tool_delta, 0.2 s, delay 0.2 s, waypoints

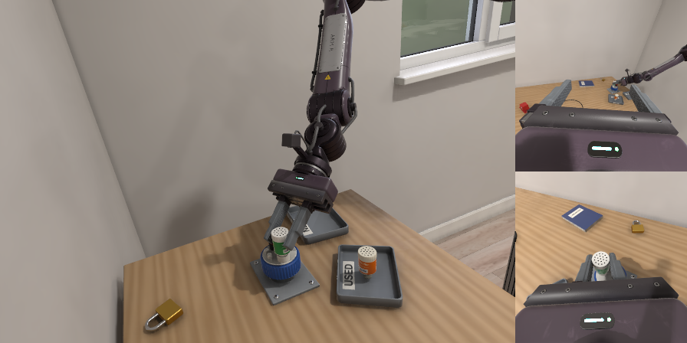R -12 340 458, -52 54 -66, -78 0 62, 30. L 537 45 170, -98 7 20, 19 -8 98, 110. Camera 437, -6 42 91, 99 15 0

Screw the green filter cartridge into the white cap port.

R500500500501500500494 L501500500500500500500
